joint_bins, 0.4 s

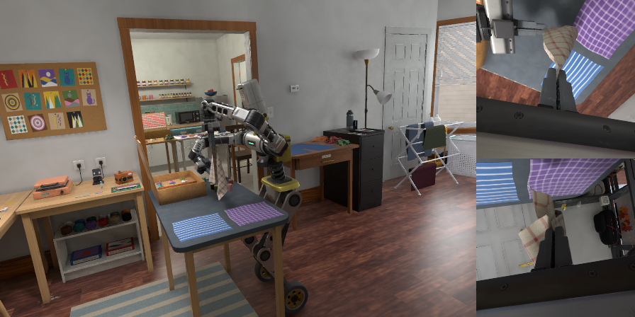R joints 90 28 -97 94 -34 49 -72, 388 74 979, -33 80 -50, -93 -38 0, 2. L joints 131 31 -97 89 125 -104 -103, 401 127 1172, 0 0 -100, -29 96 0, 2. Torso joints 370. Base. Camera 817 1611 1416, -35 -91 -21, -93 37 -7

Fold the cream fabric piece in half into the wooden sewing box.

128 128 128 128 128 128 128 0 128 128 128 128 128 128 128 0 128 128 128 128
